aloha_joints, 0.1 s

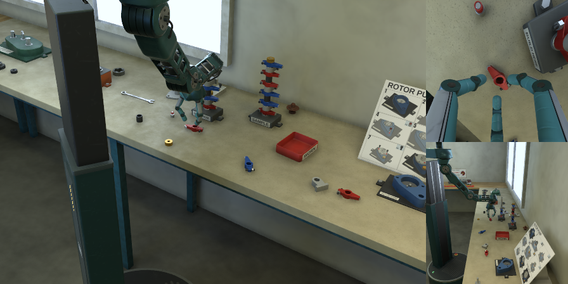R joints -44 33 53 38 -100 71, 356 358 55, 0 1 -100, 91 -42 0, 46, tips 0 -31 153, 27 16 152, -27 16 153. Torso joints 772. Base. Camera -292 -1254 1037, 35 77 -53, 91 -40 2
[-0.767, 0.569, 0.933, 0.657, -1.748, 1.235, 0.31, 0.000, -0.031, 0.153, 0.027, 0.016, 0.152, -0.027, 0.016, 0.153, 0.772, 0.000, 0.000, 0.000]

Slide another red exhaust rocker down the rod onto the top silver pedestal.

[-0.769, 0.589, 0.858, 0.645, -1.722, 1.178, 0.31, 0.000, -0.030, 0.152, 0.027, 0.016, 0.152, -0.027, 0.015, 0.153, 0.772, 0.000, 0.000, 0.000]
